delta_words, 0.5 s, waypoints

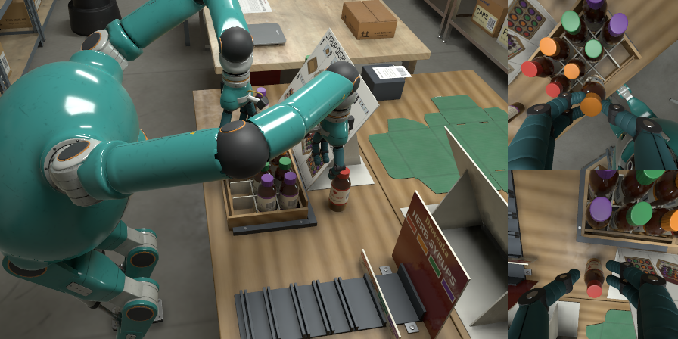R 182 701 792, 0 100 1, -32 -1 95, 37, tips 0 -28 146, 12 26 147, -12 26 146. L -33 669 869, 0 100 0, -60 -1 -80, 18, tips 0 17 143, 12 -18 146, -12 -17 146. Base. Camera 856, 1 67 74, 100 -1 0

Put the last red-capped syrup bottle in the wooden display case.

R right 30 down 8 away 9 open 1t500500500i500500500m500500500 L right 1 down 4 near 1 tipaway 3 cw 1 tipright 1 close 15t500471484i500524490m500524490 B500500500
